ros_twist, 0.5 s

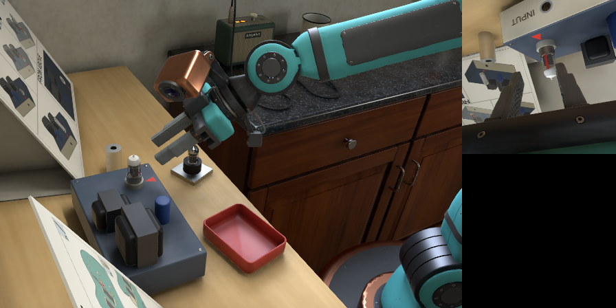R 644 -99 922, 77 -1 -64, 1 100 -1, 42. Camera 743 587 1396, -25 -78 -57, -97 24 10

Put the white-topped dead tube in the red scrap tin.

twist: {linear: {x: -0.001, y: 0.027, z: 0.001}, angular: {x: 0.00, y: -0.01, z: -0.15}}
gripper: {position: 0.042}
